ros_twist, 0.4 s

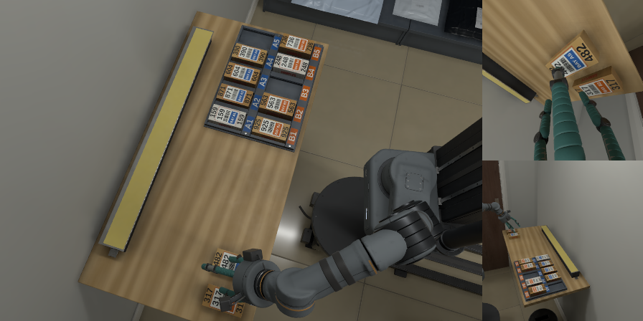R 573 326 21, 55 -11 -83, -81 16 -56, 80. Camera 516 374 1028, 3 -34 -94, -99 -10 0

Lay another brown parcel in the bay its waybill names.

twist: {linear: {x: -0.006, y: 0.143, z: -0.018}, angular: {x: 0.00, y: 0.00, z: 0.00}}
gripper: {position: 0.080}
